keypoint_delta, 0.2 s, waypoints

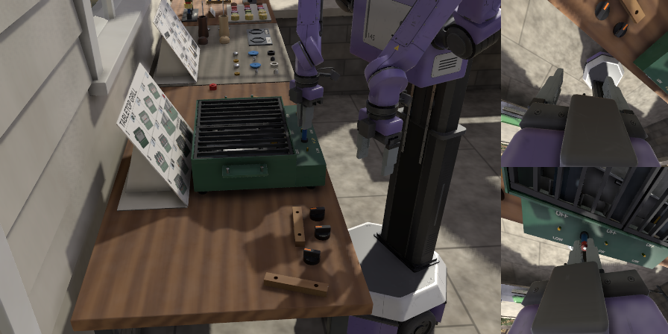R 143 664 1281, 0 100 0, -55 0 84, 12. L 279 617 992, 0 100 0, -48 0 88, 77. Base. Camera 814, -1 53 84, 100 2 0

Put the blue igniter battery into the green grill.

R500519500493500510507500489 L500500500 B500500500
